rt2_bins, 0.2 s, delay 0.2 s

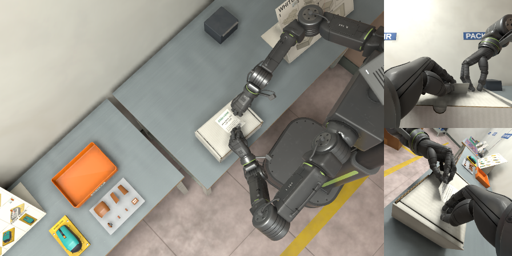R 411 181 94, -4 2 -100, 24 97 0, 6, tips 13 30 104, 18 48 105, 3 49 105, -11 49 102, -23 51 92. L 383 259 108, 59 -72 -37, -68 -20 -70, 0, tips 12 -34 104, 21 -40 105, 5 -44 105, -8 -36 47, -18 -35 43. Base. Camera 234 636 1540, 21 -19 -96, -81 -58 -7

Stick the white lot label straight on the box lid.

0 128 128 128 128 128 128 234 128 128 128 128 128 128 128 128 128 128 128 128 128 128 128 131 128 131 128 128 128 255 128 126 126 127 130 126 128 129 127 128 128 128 128 128 128 128 128 128
